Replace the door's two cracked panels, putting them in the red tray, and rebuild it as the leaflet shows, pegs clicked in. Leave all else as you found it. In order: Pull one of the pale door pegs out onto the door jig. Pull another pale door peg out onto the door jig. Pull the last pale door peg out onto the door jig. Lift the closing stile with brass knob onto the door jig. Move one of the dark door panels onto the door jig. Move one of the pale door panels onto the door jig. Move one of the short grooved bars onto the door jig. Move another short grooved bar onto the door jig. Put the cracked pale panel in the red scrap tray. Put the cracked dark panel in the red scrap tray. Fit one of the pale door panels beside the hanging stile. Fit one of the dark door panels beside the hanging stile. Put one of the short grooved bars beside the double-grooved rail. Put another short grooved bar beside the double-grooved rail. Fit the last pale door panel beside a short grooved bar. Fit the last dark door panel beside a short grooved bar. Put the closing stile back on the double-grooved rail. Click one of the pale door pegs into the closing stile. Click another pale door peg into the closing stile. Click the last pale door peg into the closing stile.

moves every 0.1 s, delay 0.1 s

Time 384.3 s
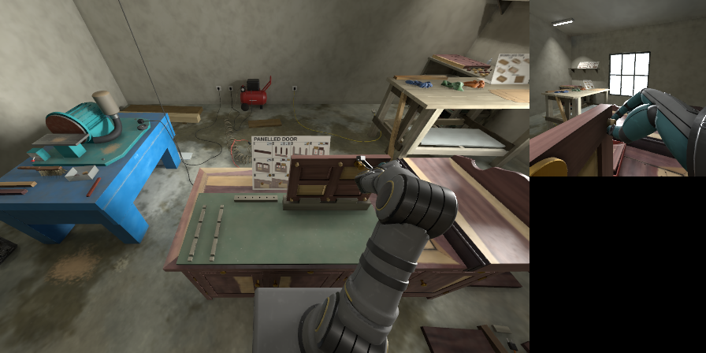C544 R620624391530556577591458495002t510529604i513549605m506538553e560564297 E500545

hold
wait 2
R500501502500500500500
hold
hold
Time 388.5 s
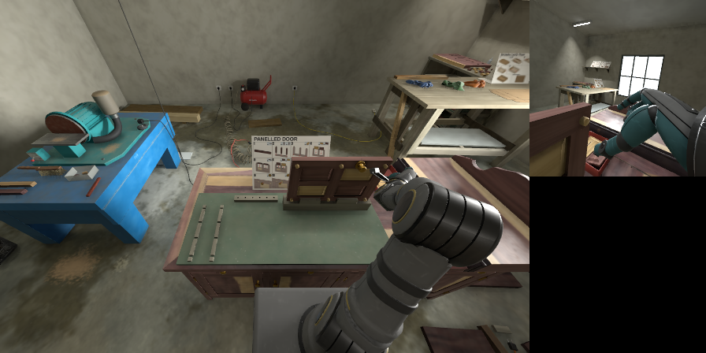C545 R622620372520564574588455515047t513498604i513580605m505536562e557556283 E500545

R511486467485482495500
R508490475488486497500
R506493483492490498500
R503496491495494499500
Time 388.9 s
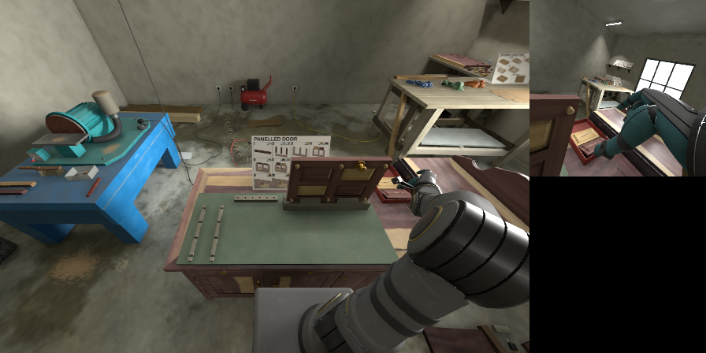C545 R625616361509575565579455541048t513498604i513580605m505536562e555552272 E500545

hold
hold
hold
hold
B500496500
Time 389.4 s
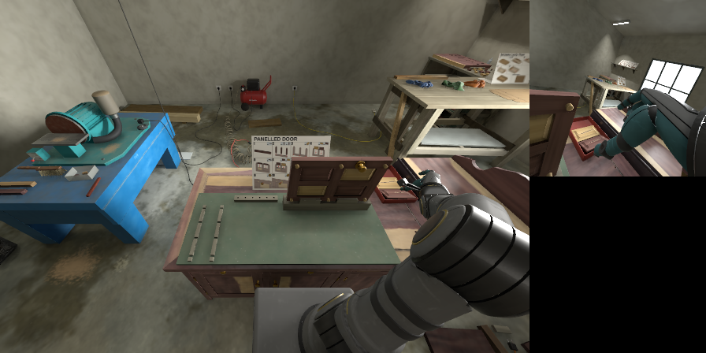C545 R626615359507577563578456545048t513498604i513580605m505536562e555551271 E500545

B500487501
B500474501
B500462501
B500451501
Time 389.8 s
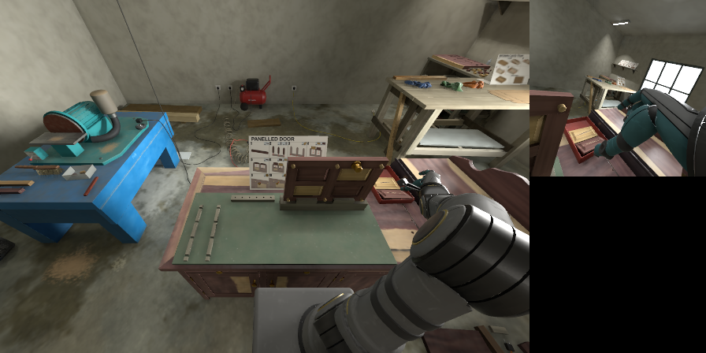C545 R626615359507577563577456545048t513498604i513580605m505536562e554551271 E500545

B500442502
B500436502
B500432502
R501500501 B500431502
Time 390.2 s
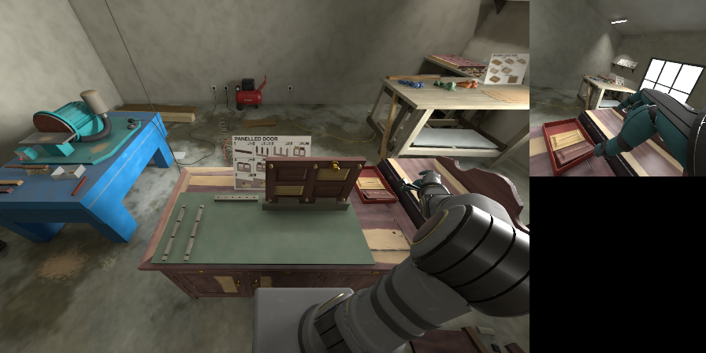C545 R626615359507577563578456545048t513498604i513580605m505536562e552551271 E500545

B500431502
B500435502
B500441502
B500450502
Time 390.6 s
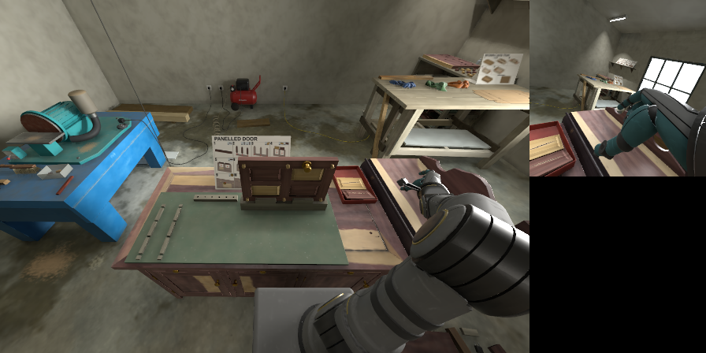C545 R625616359507577563578456545048t513498604i513580605m505536562e552551271 E500545

B500460502
B500471501
B500484500
hold
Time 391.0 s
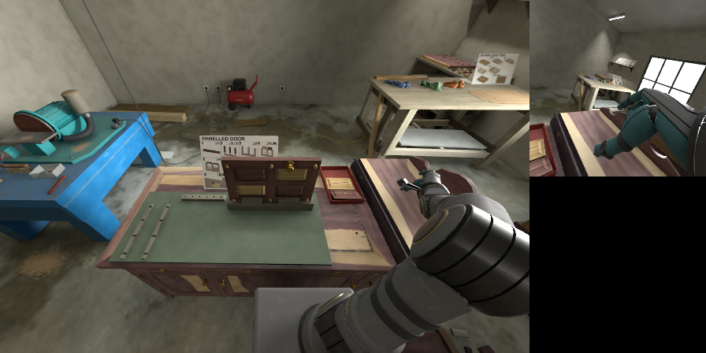C545 R625616359507577563578456545048t513498604i513580605m505536562e553551271 E500545

hold
hold
hold
hold
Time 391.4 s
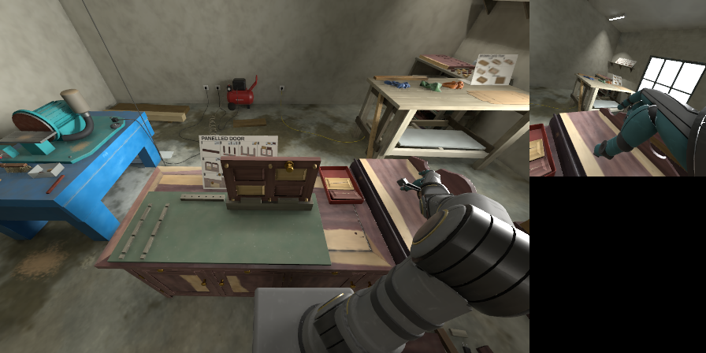C545 R626615359507577563578456545048t513498604i513580605m505536562e555551271 E500545

hold
hold
R497512509497497498500
R494525519495494495500
R491541530492490493500
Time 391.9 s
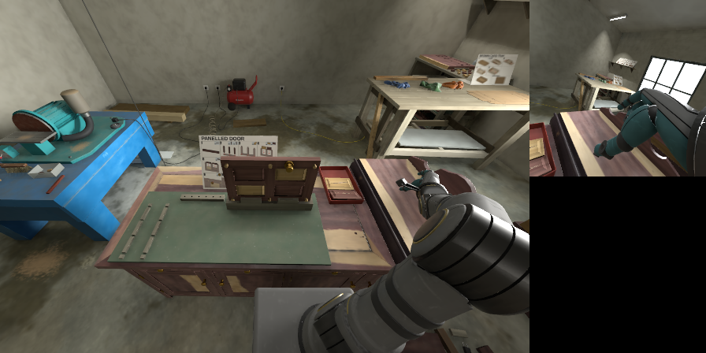C545 R625617361507578562576456547048t513498604i513580605m505536562e556552271 E500545

R489549536490488491500
R488554539489487490500
R487555540489487490500
R487556540489487490500
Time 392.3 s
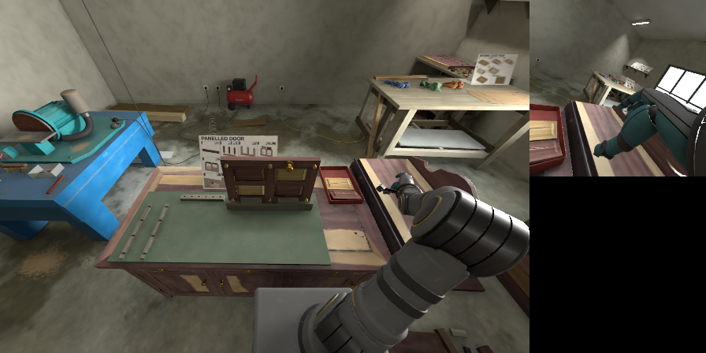C545 R622633371507584555565455561048t513498604i513580605m505536562e565558281 E500545

R487556540489487490500
R487555540489486490500
R487554539489487490500
R489553536490488491500
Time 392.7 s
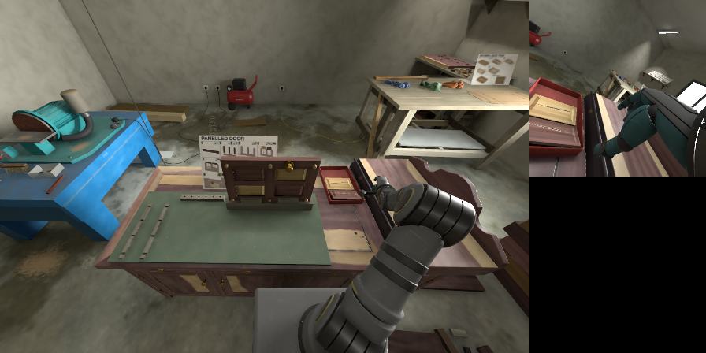C545 R617655387510590542546458578048t513498604i513580605m505536562e571570295 E500545

R491551532492491493500
R494545526495494495500
R497539520
R499531515
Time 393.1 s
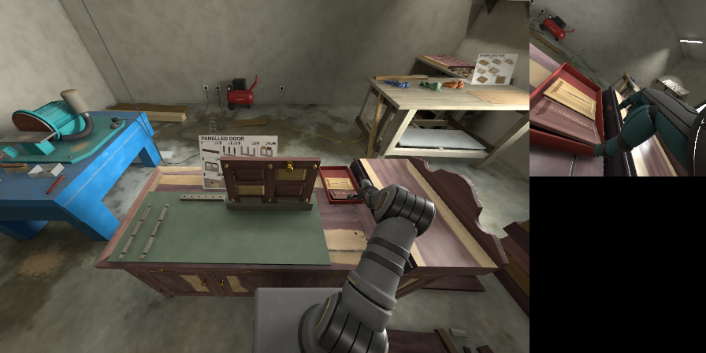C545 R614673398513593535534463587048t513498604i513580605m505536562e573585307 E500545

R500524511
R500514506
hold
hold
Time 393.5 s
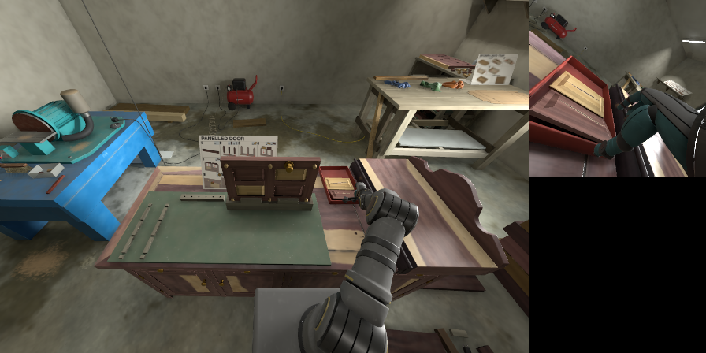C545 R614682401513593535533463587048t513498604i513580605m505536562e573594311 E500545

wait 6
R501499499
hold
hold
hold
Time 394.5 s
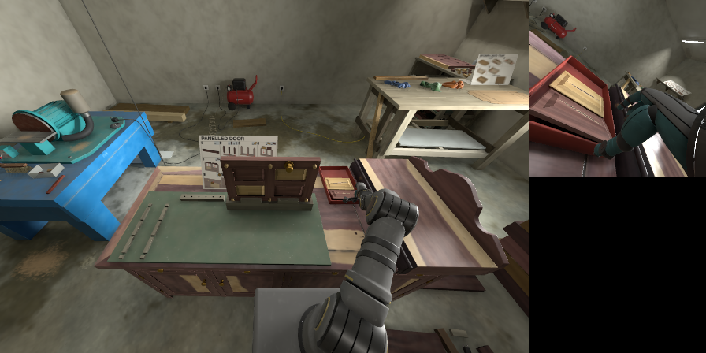C545 R614681401513593535533462586048t513498604i513580605m505536562e573594311 E500545

hold
R500501502500499500500
R500503503
R500505504
R500505504
R500505505
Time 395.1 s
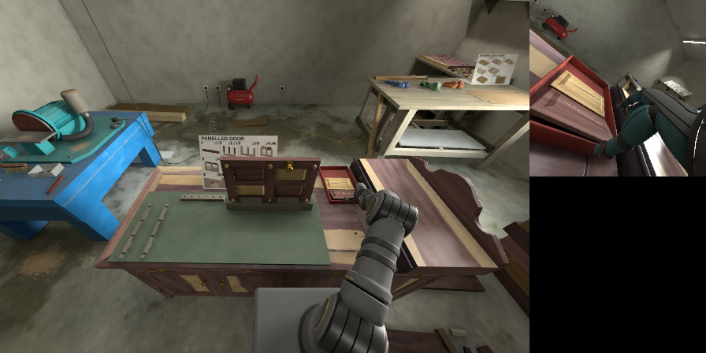C545 R614683402513593535533463587048t513498604i513580605m505536562e574596312 E500545

R499505505
R499505505
R500504505
R500504505
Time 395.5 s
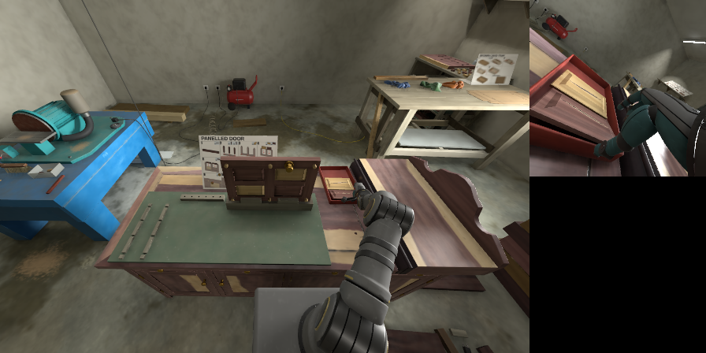C545 R614685404513593535533463587048t513498604i513580605m505536562e574598313 E500545

R500503505
R500502506
R500501506
R500501507
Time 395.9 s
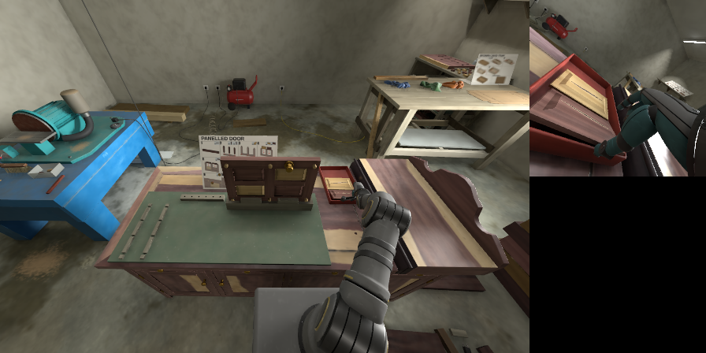C545 R614686406513593535533463587048t513498604i513580605m505536562e574601313 E500545

R500500507
R501499507
R501499507
R501499507
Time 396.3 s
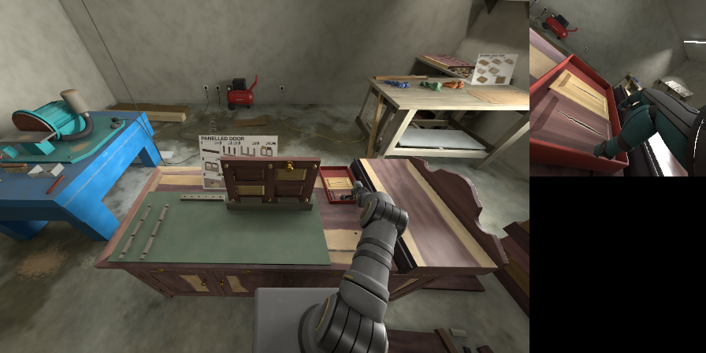C545 R614686408513593535533463587048t513498604i513580605m505536562e574603314 E500545

R500501507
R500502505
R500504504
R500505503
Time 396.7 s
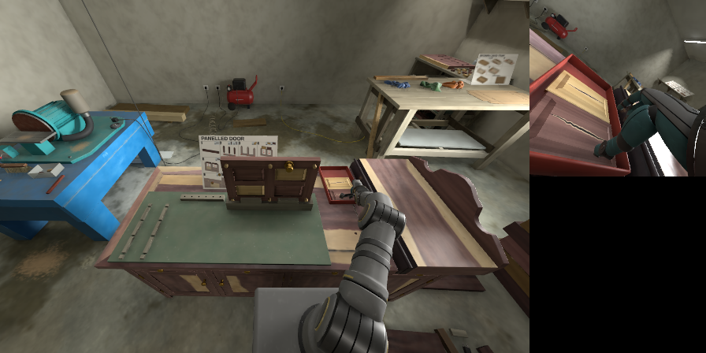C545 R614686410513593535533463587048t513498604i513580605m505536562e574606314 E500545

R500506502
R499507501
R500506501
R500505501
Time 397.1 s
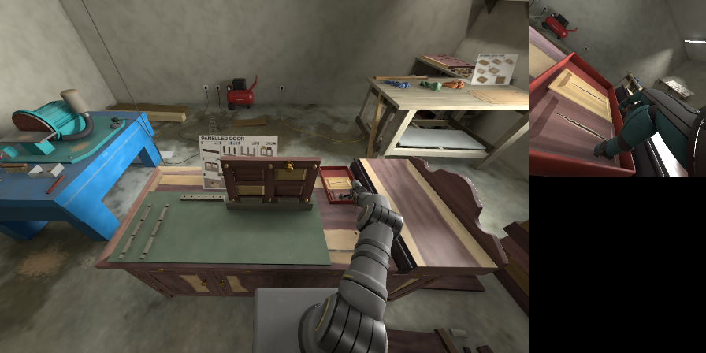C545 R614688411513593535533463587048t513498604i513580605m505536562e574609314 E500545

hold
hold
hold
R500486500
R500472499
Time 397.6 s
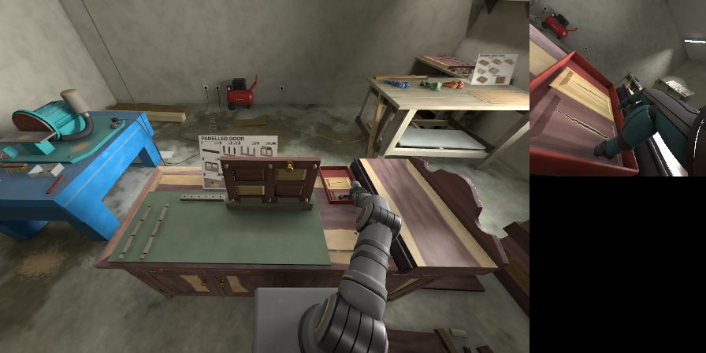C545 R614690411513593535533463587048t513498604i513580605m505536562e574610315 E500545

R500457492
R500452482
R500449471
R499449464
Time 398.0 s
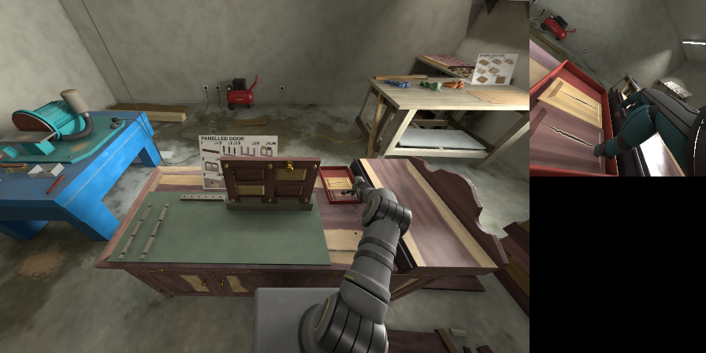C545 R614677409513593535533462587048t513498604i513580605m505536562e573597312 E500545

R499453462
R498459466
R499470474
R499479482
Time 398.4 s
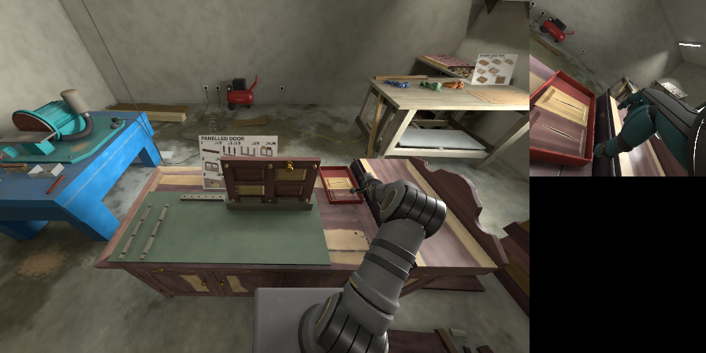C545 R614662398514592536533462586048t513498604i513580605m505536562e572578303 E500545

R500489490
hold
R500499499
hold
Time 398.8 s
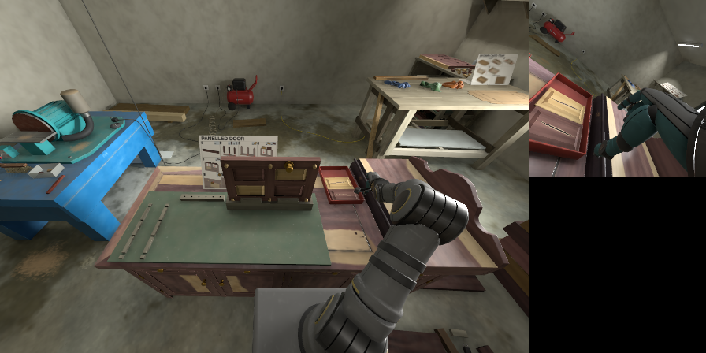C545 R614655392513593535533462587048t513498604i513580605m505536562e572573298 E500545

hold
hold
hold
hold
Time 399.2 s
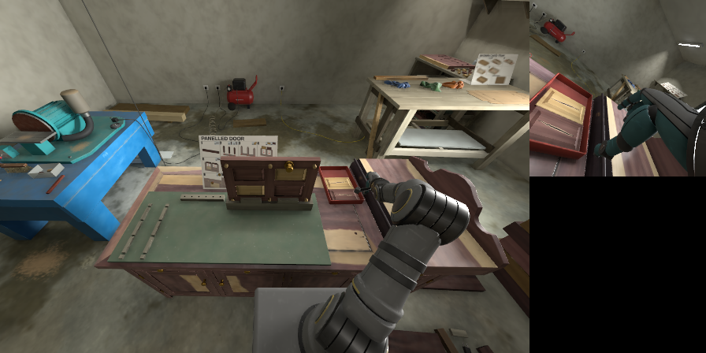C545 R614655392513593535533462587048t513498604i513580605m505536562e572572298 E500545

hold
hold
hold
hold
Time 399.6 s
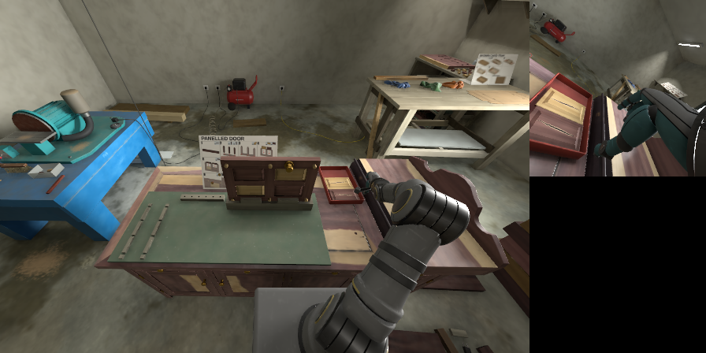C545 R614655392513593535533462587048t513498604i513580605m505536562e572573298 E500545

done
